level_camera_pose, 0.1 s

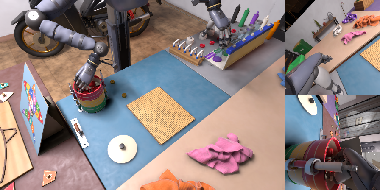R -311 677 624, -58 82 2, -11 -5 -99, 19, tips 15 23 124, 15 69 125, 6 44 69, -10 40 61, -21 40 55. L 341 475 748, 0 100 0, -56 0 83, 96, tips 15 12 123, 21 -106 124, 4 -106 125, -13 -107 122, -28 -104 102. Base. Camera 818, 1 76 65, 100 -1 0
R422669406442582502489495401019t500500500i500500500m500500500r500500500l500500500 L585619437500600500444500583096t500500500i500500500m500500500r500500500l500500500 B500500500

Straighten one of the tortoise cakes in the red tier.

R422670407442582502489495401004t501505499i501495499m500500498r500501498l500500499
